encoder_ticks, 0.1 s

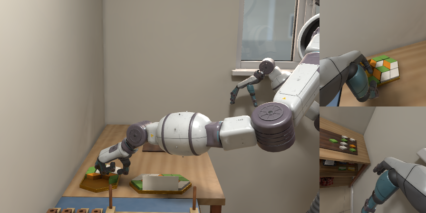R joints 15 26 6 132 25 -98 13, 528 -315 1004, 0 -1 -100, 100 0 0, 119, tips 21 -14 152, 30 130 154, 6 130 155. L joints 18 59 -10 77 59 -41 37, 669 680 852, 21 -31 -93, -82 -57 0, 15, tips 25 -33 134, 26 -81 136, 9 -55 80. Torso joints 554. Base. Camera -196 1636 1384, 55 -81 -20, -83 -56 1
2215,2338,2113,3555,2327,930,2193,119,21,-14,152,30,130,154,6,130,155,2256,2724,1933,2923,2714,1586,2466,15,25,-33,134,26,-81,136,9,-55,80,554,0,0,2048

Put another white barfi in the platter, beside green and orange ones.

2215,2338,2113,3554,2328,931,2193,119,21,-14,152,30,130,154,6,130,155,2270,2721,1926,2949,2699,1565,2480,20,25,-29,133,25,-86,135,9,-53,89,554,0,0,2048
